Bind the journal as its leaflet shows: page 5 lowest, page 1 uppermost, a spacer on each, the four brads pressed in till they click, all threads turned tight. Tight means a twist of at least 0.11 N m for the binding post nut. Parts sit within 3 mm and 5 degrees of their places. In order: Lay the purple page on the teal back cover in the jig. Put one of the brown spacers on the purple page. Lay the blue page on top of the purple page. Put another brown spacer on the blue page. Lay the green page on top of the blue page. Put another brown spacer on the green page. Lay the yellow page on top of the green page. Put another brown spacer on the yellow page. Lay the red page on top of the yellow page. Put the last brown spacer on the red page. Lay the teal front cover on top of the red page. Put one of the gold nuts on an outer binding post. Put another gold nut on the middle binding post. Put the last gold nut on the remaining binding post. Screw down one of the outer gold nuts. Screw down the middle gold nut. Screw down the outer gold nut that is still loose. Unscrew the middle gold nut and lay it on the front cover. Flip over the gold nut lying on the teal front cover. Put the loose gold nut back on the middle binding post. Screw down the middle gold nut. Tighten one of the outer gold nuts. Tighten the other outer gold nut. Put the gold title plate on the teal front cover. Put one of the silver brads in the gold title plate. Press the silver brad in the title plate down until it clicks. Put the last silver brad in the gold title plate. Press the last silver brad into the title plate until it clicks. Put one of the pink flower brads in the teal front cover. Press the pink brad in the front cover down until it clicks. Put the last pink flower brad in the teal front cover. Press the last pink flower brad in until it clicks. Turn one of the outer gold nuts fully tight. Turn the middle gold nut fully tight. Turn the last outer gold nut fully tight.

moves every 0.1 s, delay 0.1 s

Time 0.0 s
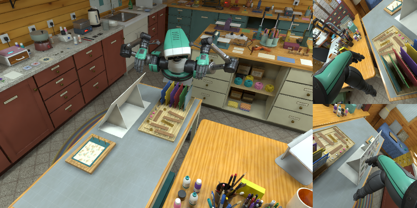C538 R478676590500600501472501404096t515488623i521606624m504606625r487607622l472604602e436675665 L575673564500600501530499596096t515512623i521394624m504394625r487393622l472396602e646678606

hold
R500498501 L500498501
R500494502e500498498 L501494502e498498498
R501488502e501494498 L501488502e497495497
R501483502499500500500e501488500 L501483502499500500500e498490498
R501481502e502483502 L501481503e498485500
R501477502e503479503 L500477502e498481501
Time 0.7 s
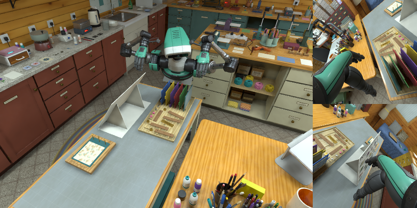C538 R479672591500600500472500404096t515488623i521606624m504606625r487607622l472604602e437673664 L575669564500600500530500596096t515512623i521394624m504394625r487393622l472396602e645676605

R500474502e504477502 L500475502e497479502
R500472501e505475502 L500472500e496477502
R500474500500500501500e504475503 L501474500e498477503
R501475500e504475505 L500475500e499477505
R500479500e503477506 L500479500e500478505
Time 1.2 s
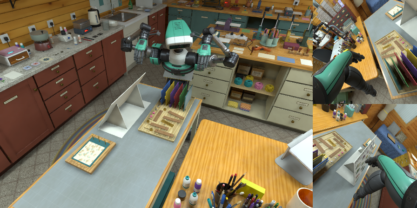C538 R479659591500600500472500404096t515488623i521606624m504606625r487607622l472604602e439661665 L575656565500600500530500595096t515512623i521394624m504394625r487393622l472396602e643665606

R500480501e502478506 L500480500e500479505
R499477500e503476506 L500477500e500478505
R500476500499500500500e503475506 L500476500e500477506
R500477500e503475506 L500477501e500477505
R500477500e504475506 L500477500e500477505
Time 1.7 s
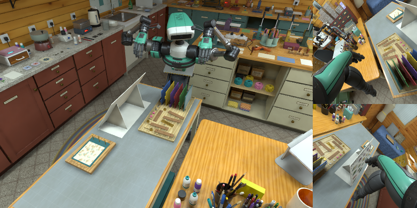C538 R479647591499600500472499404096t515488623i521606624m504606625r487607622l472604602e440648668 L575644565500600500530500595096t515512623i521394624m504394625r487393622l472396602e642653608

R500478500e504475505 L500478500e500478505
R500478500e504476504 L500478499e499478505
R500477499e504476504 L500477499e498478504
R500476500e505475503 L500476500e498477504
R500477500e504475504 L500477500e499477505
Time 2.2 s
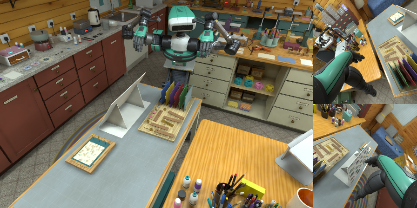C538 R479636591500600499472499404096t515488623i521606624m504606625r487607622l472604602e442636671 L575633565500600500530500595096t515512623i521394624m504394625r487393622l472396602e642641611

R500477500e504475504 L500477500e499478505
R500477500e504476503 L500478500e498478504
R500477499501500500500e504476503 L500477500e497478503
R499478499e504476503 L500477499e498478504
R499478499e503477503 L499478499e497479503
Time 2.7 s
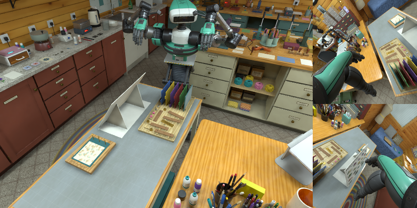C538 R479624591500600500472500404096t515488623i521606624m504606625r487607622l472604602e444624672 L575621565500600500530500595096t515512623i521394624m504394625r487393622l472396602e640630613

R500477500e503477503 L500479499e497479503
R500477500e503476503 L500477500e497479503
R500477500e503476503 L500477500e496479502
R500477499e503477502 L500477500e495479502
R500478499e503478501 L500478499501500500500e496479502
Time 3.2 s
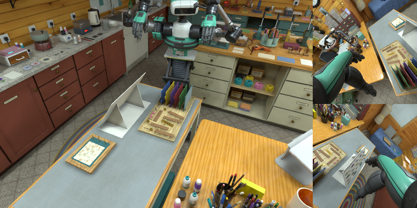C538 R479613591500600500472500404096t515488623i521606624m504606625r487607622l472604602e446612674 L575610565500600500530500595096t515512623i521394624m504394625r487393622l472396602e639619614

R499479499e503479501 L500479499e496480501
R499480500e502479501 L499481499e496483500
R500483500e501480502 L499484500e497485500
R500488500e500484502 L500487499e498488500
R500492499e500491500 L500492500e497494499
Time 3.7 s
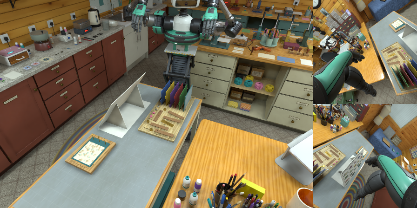C538 R479602590500600500472500404096t515488623i521606624m504606625r487607622l472604602e447601674 L575600564500600501530499595096t515512623i521394624m504394625r487393622l472396602e637610615

Le496499498
R500499499501500500500
L500499499
L500497500
hold
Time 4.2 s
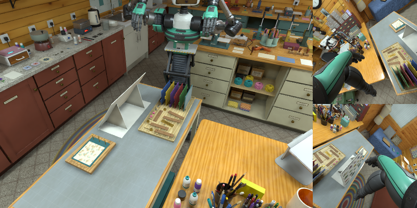C538 R478601590500600501472501404096t515488623i521606624m504606625r487607622l472604602e448599674 L575598564500600501530499595096t515512623i521394624m504394625r487393622l472396602e636609614

hold
hold
B499497502
B499494505
B498490509
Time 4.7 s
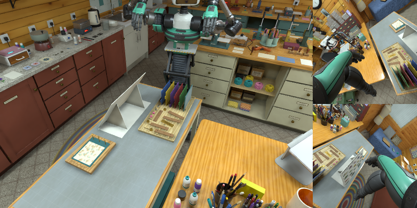C538 R479601590500600501472501404096t515488623i521606624m504606625r487607622l472604602e448599674 L575598564500600500530500595096t515512623i521394624m504394625r487393622l472396602e636609615

B498487512
B496482516
B496478519
B495475522
B495472525
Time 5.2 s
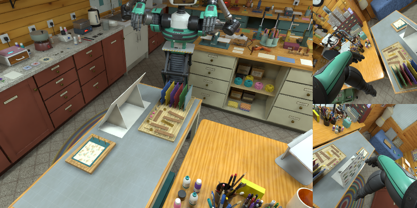C538 R478601590499600501475501403096t515488623i521606624m504606625r487607622l472604602e442599672 L575598568500600501526500597096t515512623i521394624m504394625r487393622l472396602e633609622

B494469528
B494464531
B494460533
B493457536
B493455539
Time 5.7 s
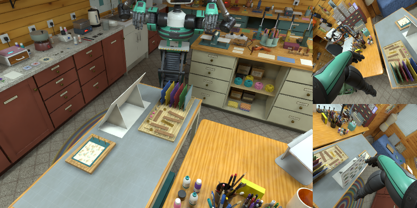C538 R479599591498600500486500401096t515488623i521606624m504606625r487607622l472604602e431600668 L579597579499600500515500599096t515512623i521394624m504394625r487393622l472396602e624608636

B492453541
R494503496500500499500 B492451544
B492450546
B492448548
B491447549
